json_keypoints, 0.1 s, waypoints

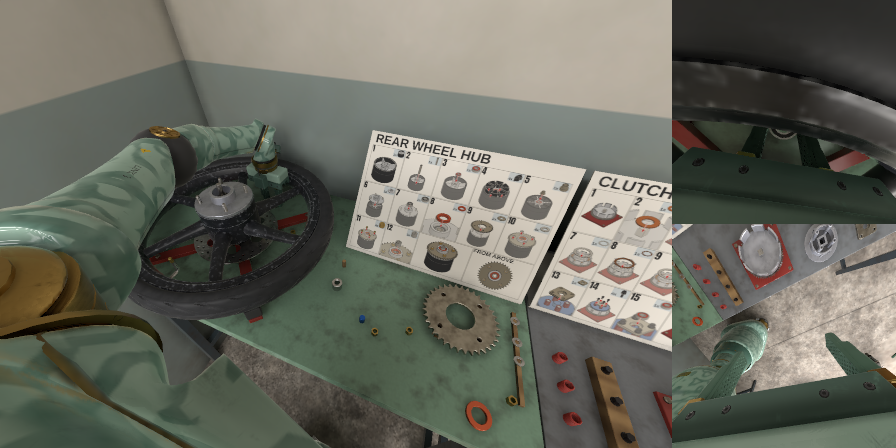R 313 -477 341, 1 1 -100, 1 -100 -1, 110. L 545 562 18, 0 1 -100, 18 -98 -1, 39. Base. Head 35 45. Camera 152 47 529, 58 41 -71, 57 -82 0
{"right": {"points": [312.4, -477.3, 461.1, 313.1, -411.6, 341.4, 313.9, -541.6, 340.8]}, "left": {"points": [545.3, 561.1, 138.0, 550.6, 533.5, 17.7, 540.0, 591.2, 18.3]}, "base": [0.0, 0.0, 0.000], "head": [0.610, 0.785]}

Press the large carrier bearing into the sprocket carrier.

{"right": {"points": [313.9, -476.9, 460.9, 314.1, -412.0, 340.8, 314.0, -542.0, 340.9]}, "left": {"points": [545.9, 560.8, 172.7, 550.2, 537.0, 52.4, 541.0, 586.8, 52.9]}, "base": [0.1, 0.0, 0.000], "head": [0.607, 0.786]}
